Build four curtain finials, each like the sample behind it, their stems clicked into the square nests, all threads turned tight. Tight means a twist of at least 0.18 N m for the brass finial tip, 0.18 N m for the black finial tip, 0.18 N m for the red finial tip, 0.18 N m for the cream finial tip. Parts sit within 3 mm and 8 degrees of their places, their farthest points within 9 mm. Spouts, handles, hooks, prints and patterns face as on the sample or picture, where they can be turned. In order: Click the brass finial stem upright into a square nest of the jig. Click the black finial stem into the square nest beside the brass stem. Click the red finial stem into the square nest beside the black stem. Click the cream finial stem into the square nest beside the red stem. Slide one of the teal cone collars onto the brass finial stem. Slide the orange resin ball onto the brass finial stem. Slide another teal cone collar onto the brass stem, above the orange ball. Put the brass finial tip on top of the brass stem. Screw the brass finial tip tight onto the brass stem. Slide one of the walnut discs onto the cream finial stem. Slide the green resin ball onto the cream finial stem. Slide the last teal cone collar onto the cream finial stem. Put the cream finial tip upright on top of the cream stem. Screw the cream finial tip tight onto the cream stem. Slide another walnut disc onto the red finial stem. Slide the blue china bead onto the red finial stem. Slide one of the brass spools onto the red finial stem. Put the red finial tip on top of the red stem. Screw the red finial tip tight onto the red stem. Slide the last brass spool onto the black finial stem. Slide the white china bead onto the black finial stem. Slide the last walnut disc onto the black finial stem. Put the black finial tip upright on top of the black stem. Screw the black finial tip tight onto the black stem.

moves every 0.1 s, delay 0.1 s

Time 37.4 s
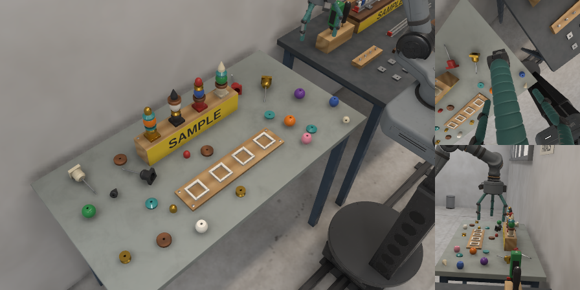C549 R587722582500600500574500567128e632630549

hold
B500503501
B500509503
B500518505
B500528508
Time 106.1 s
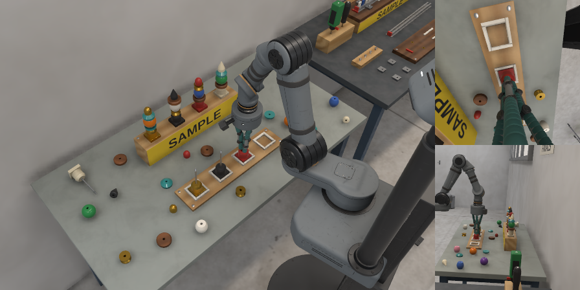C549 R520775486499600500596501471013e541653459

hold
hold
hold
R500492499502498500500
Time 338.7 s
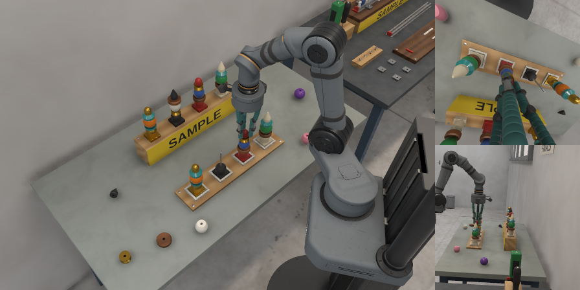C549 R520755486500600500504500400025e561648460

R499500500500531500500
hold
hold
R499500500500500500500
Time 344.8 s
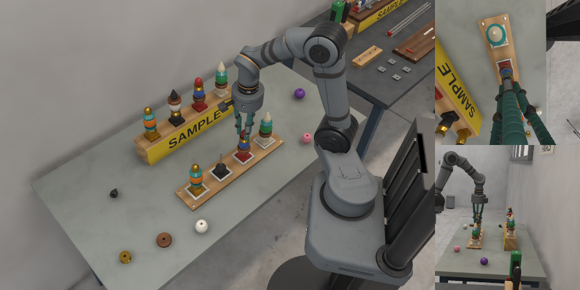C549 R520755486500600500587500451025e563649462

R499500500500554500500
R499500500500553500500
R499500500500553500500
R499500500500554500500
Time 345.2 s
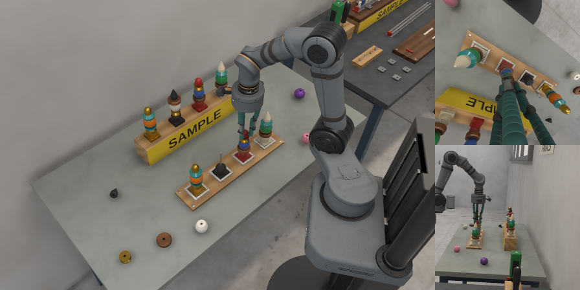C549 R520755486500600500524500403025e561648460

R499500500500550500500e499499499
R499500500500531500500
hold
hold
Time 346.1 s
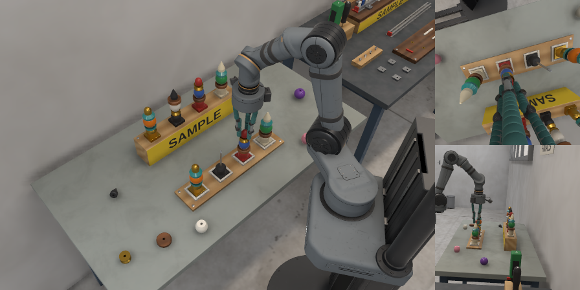C549 R520755486500600500468500405025e561648460

R499500500500460500500
R500500500500451500500
R501500500500447500500
R501500500500447500500
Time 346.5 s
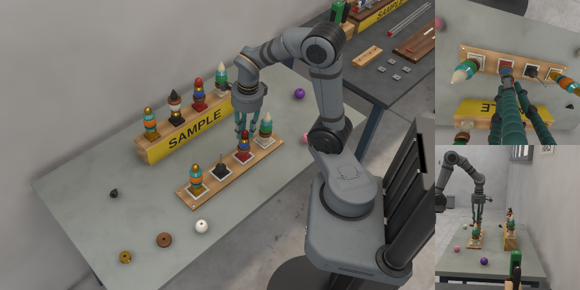C549 R520755486500600500531500405031e562648461

R500500500500447500500
R500500500499446500500
R501500500499446500500
R500500500500446501500
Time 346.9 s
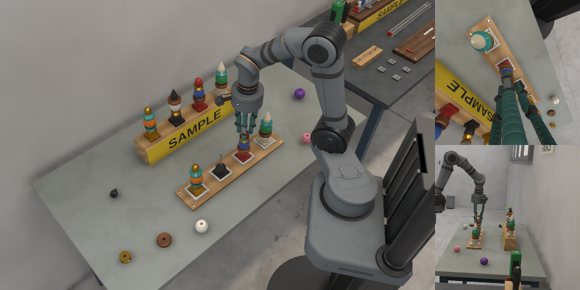C549 R520755486500600500590499457031e562649462

R500500500500447501500
R500500500500447500500
R500500500500446500500
R500500500500446500500
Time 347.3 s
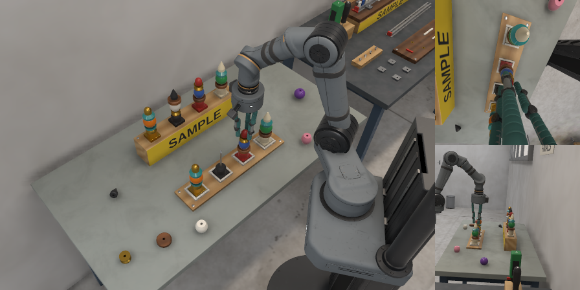C549 R520755486500600500593500536031e563649462

R500500500500447500500e504503503
R500500500500447500500
R501500500500447500500
R500500500500446500500
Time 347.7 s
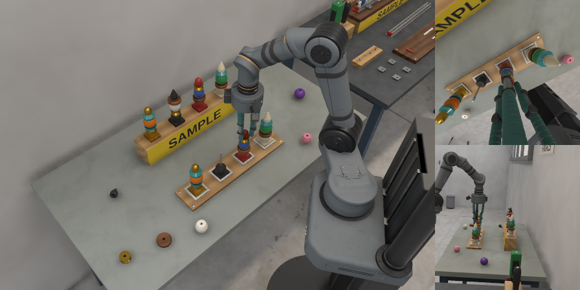C549 R520755486500600500539500592031e564650463

R499500500500446500500
R500500500499447500500
R500500500499447500500
R500500501500447500500
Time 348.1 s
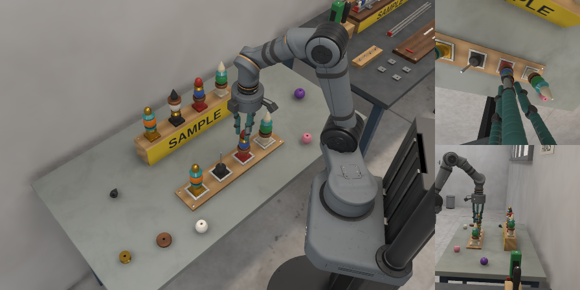C549 R520755486500600500459500591031e564651464

R500500500500447501500
R500500500500446501500
R500500500500446500500
R500500500501447500500
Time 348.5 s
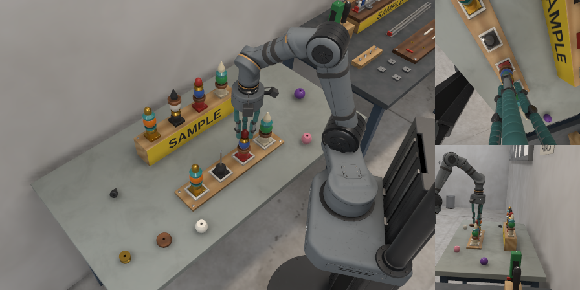C549 R520755486500600500406500533031e565651464

R500500500501446500500
R500500500500450500500
R500500500500469500500
R500500500500489500500
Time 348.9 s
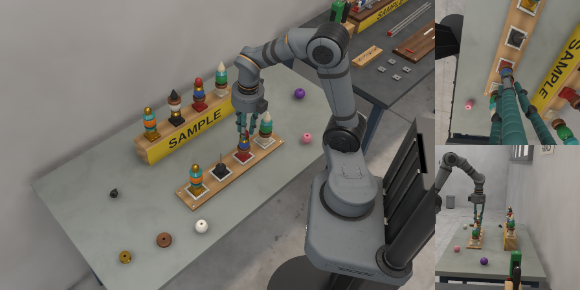C549 R520755486500600500408500461031e565651464

hold
R500500500
R500500500500502500490
R500500500500512500500
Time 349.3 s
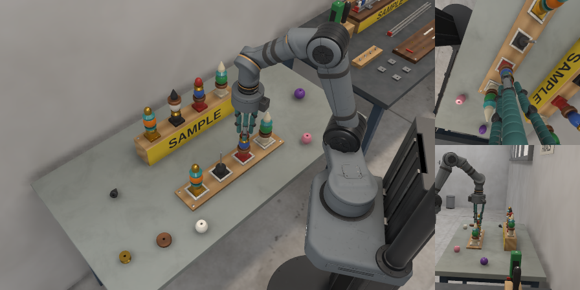C549 R520755486500600500410500457031e565651464

R500500500500525500500
R500500500500539500500e501502501
R499500500500549500500
R499500500500552500494
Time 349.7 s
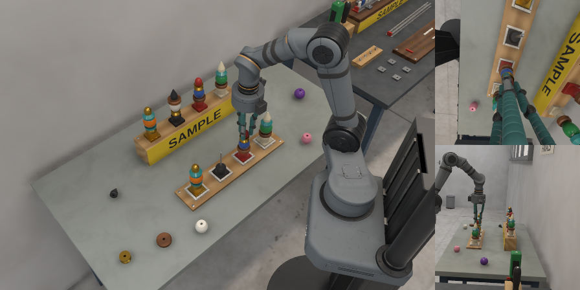C549 R520755486500600500400500492025e565651464

R499500500500554500500
R499500500500554500500
R499500500500553500500
R499500500500553500500
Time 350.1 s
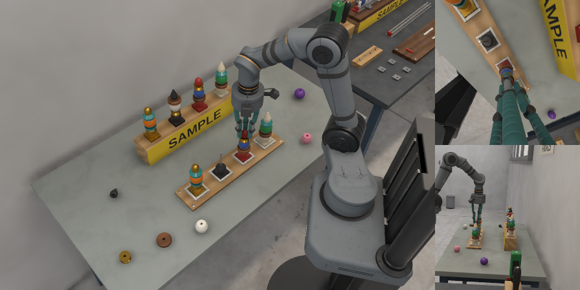C549 R520755486500600500432500573025e564651463

R499500500500554500500
R499500500500553500500
R499500500500554500500e501501501
R499500500500553500500
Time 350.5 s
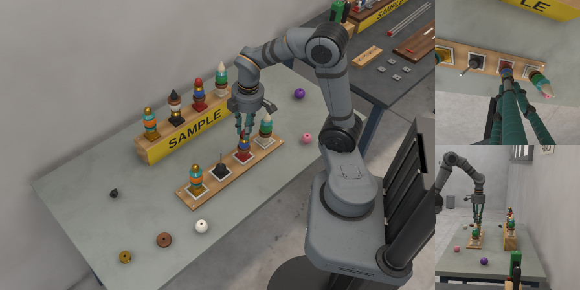C549 R520755486500600500496500600025e564650463

R500500500500553500500
R499500500500553500500
R499500500500554500500
R499500500500554500500
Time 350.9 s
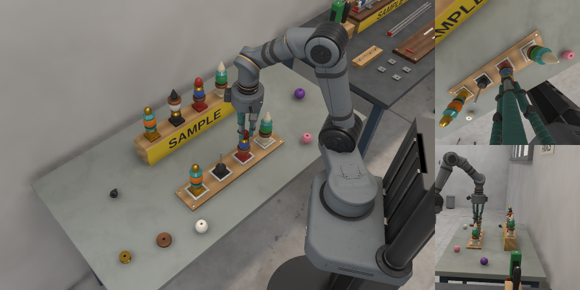C549 R520755486500600500577500564025e563650463

R499500500500553500500
R499500500500553500500
R499500500500552500500
R499500500500539500500
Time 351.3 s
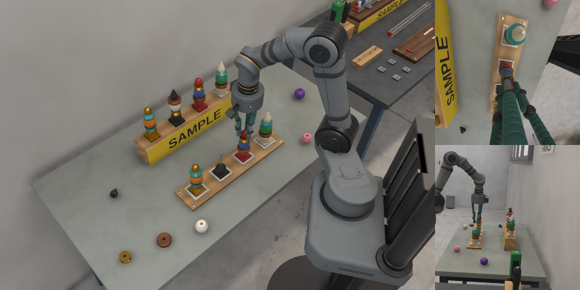C549 R520755486500600500599500489025e563649462

R499500500500525500500
R499500500500519500500
R499500500500518500500
R499500500500517500500
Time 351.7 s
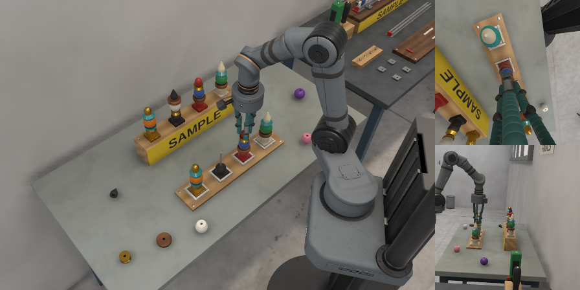C549 R520755486500600500587500451025e562649462

R499500500500520500500e502501502
R499500500500533500500
R499500500500546500500
R499500500500552500500
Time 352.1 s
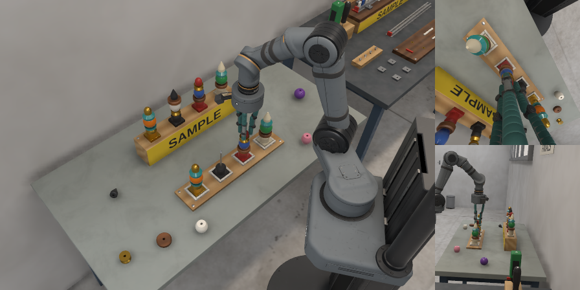C549 R520755486500600500560500420025e562649462

R499500500500554500500
R499500500500553500500
R499500500500550500500
R499500500500531500500
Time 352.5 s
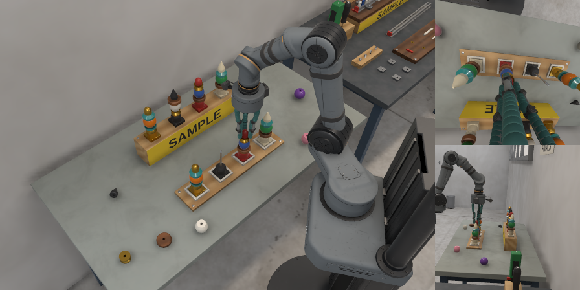C549 R520755486500600500485500401025e561648460

R500500500500485500500
hold
hold
hold
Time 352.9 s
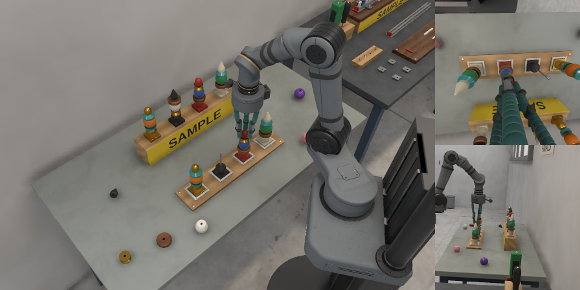C549 R520755486500600500489500401025e561648460

R500500500500499500500
R500500500500494500510
R500500500500482500506
R500500500500470500500
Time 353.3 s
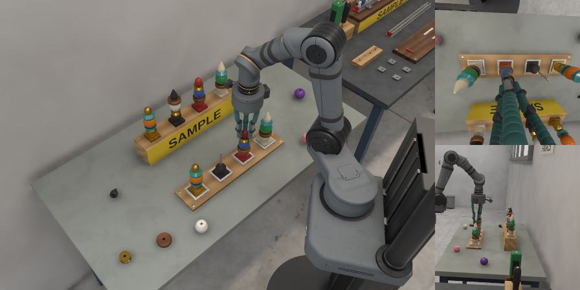C549 R520755486500600500501500400030e561648460

R500500500500462500500
R500500500500458500500
R500500500500456500500
R500500500500456500500
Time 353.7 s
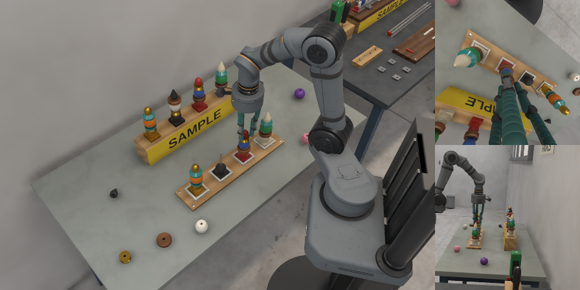C549 R520755486500600500559500419031e562649461

R500500500500456500500
R500500500500456500500
R500500500500456500500
R500500500500455500500
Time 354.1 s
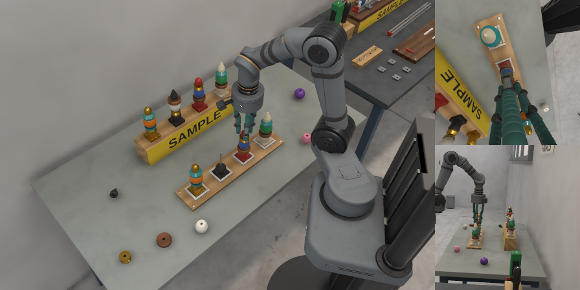C549 R520755486500600500596500473031e562649462

R500500500500455500500
R500500500500464500500
R500500500500482500500
hold
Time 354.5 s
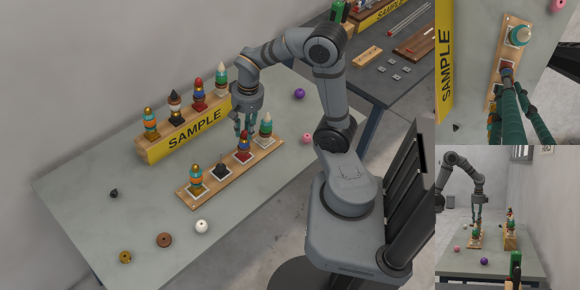C549 R520755486500600501597500522031e563649462

hold
R500500500500502500482
R500500500500505500500
R500500500500515500500e502502503
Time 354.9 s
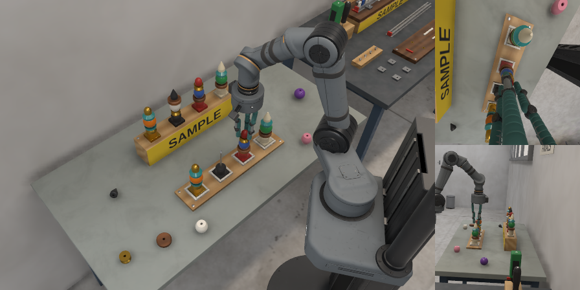C549 R520755486500600501598500519026e563649462

R500500500499526500500
R500500500499531500500
R500500500500532500500
R500500500500531500500
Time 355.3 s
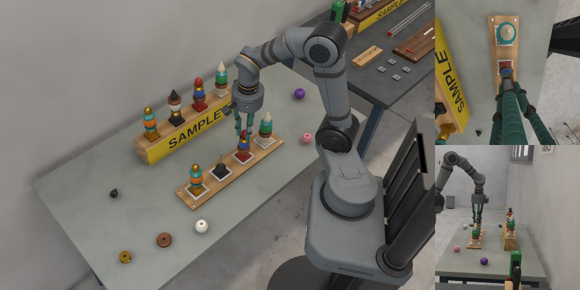C549 R520756486500600500597500478025e563649462

R500500500500530500500
R500500500500523500500
R500500500500515500500
R500500500500512500500
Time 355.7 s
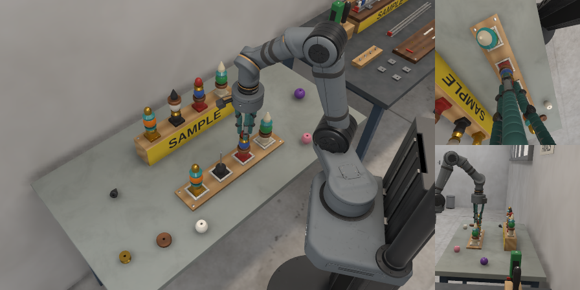C549 R520756486500600500585500447025e563649462

R500500500500512500500
R500500500500512500500
R500500500500511500500
R500500500500511500500
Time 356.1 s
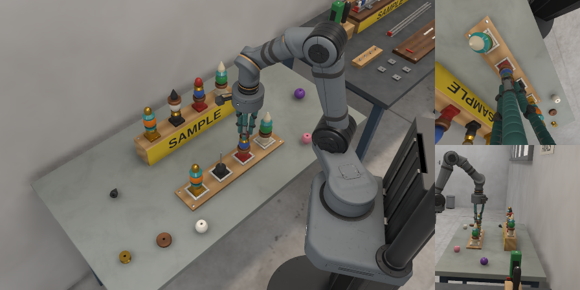C549 R520756486500600500575500434024e562649462

R500500500500511500500
R500500500500511500500
R500500500500511500500
R500500500500511500500
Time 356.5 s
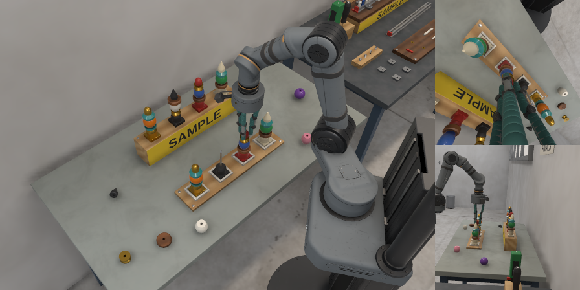C549 R520756486500600500564500423025e562649462

R500500500500511500500
hold
hold
hold
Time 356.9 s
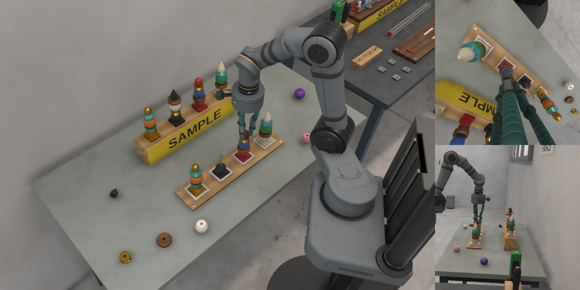C549 R520756486500600500557500418024e562649461

R500500500500501500530
hold
hold
hold
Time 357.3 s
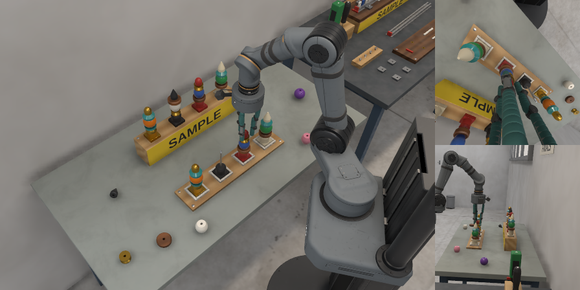C549 R520756486500600500556500417041e562649461

hold
hold
R499491499
R499476499
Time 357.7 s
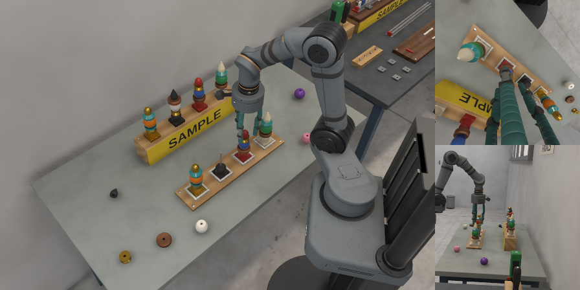C549 R520754486500600500556500417055e563648461

R491471491
R477477477
R465486467
R460493462
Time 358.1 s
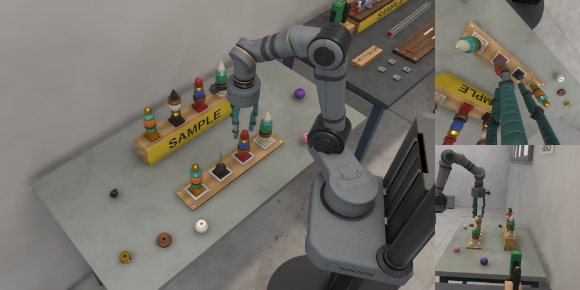C549 R511744478499600500556501417055e561647456

R461497461
R462497461
R461498461499500500500
R460500461
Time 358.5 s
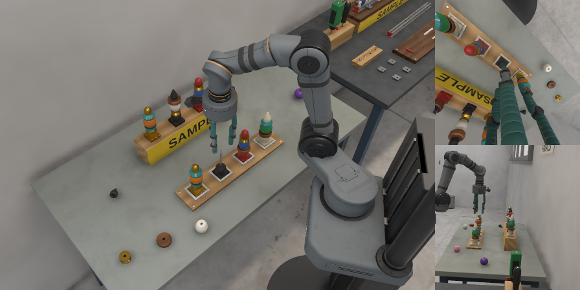C549 R494743460500600500556500417055e548648450

R461502462e468508488
R461504462
R462507463
R461510463
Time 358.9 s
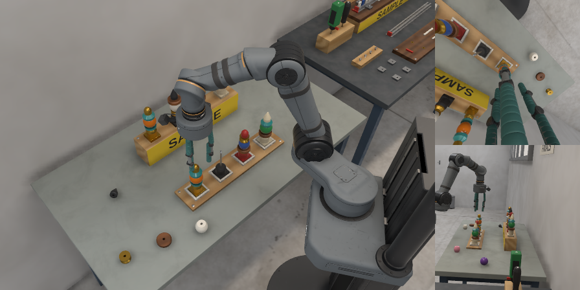C549 R477744444501600500556500417055e532652443

R461512462
R463515464
R464518465
R464520466
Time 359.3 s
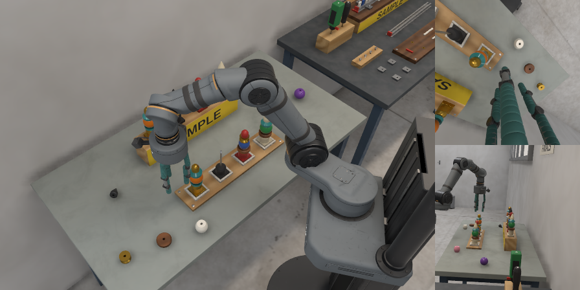C549 R461751427501600500556499417055e516659433

R464522466
R464525466
R465526467
R466526468
